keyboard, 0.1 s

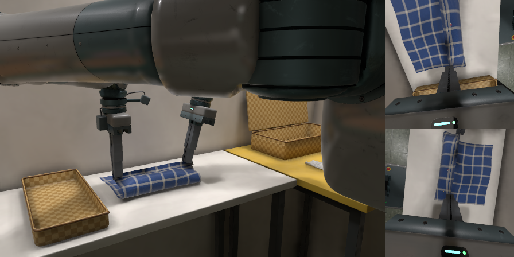R -16 293 905, -22 97 -14, -51 0 86, 2. L -206 297 796, 0 100 0, 51 0 -86, 2. Base. Camera 363, 0 21 98, 100 0 0

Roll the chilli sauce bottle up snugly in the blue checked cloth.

R> z22 L> f1 z22
